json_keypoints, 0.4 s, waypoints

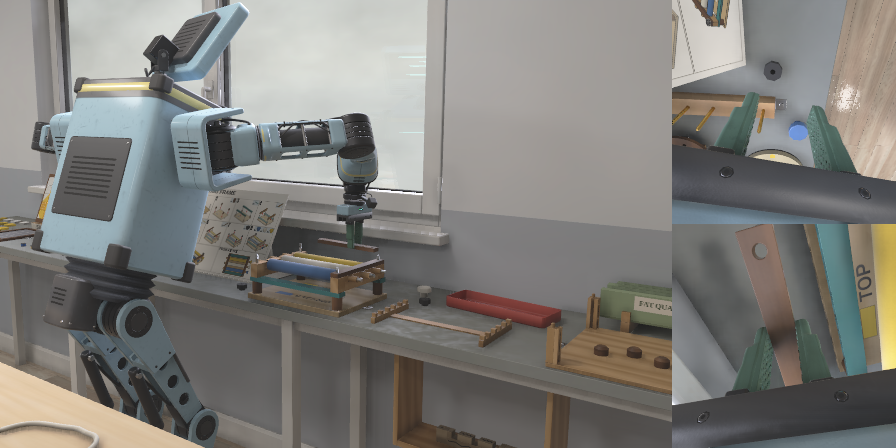R 545 -303 893, 0 -1 -100, -99 11 0, 23. L 320 358 931, 0 1 -100, -98 18 0, 46. Base. Camera -1107 -1423 1274, 80 58 -16, 59 -81 1
{"right": {"points": [544.2, -301.7, 1013.5, 565.9, -304.9, 893.6, 523.4, -300.3, 893.4]}, "left": {"points": [319.3, 357.1, 1051.4, 287.3, 363.8, 931.3, 352.2, 351.9, 931.4]}, "base": [0.0, 0.0, 0.000]}

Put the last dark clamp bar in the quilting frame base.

{"right": {"points": [467.2, -239.5, 1038.5, 474.8, -246.1, 918.5, 458.7, -234.3, 918.5]}, "left": {"points": [320.1, 357.0, 1051.9, 287.9, 363.5, 931.8, 352.9, 351.8, 932.0]}, "base": [0.0, -0.1, 0.000]}
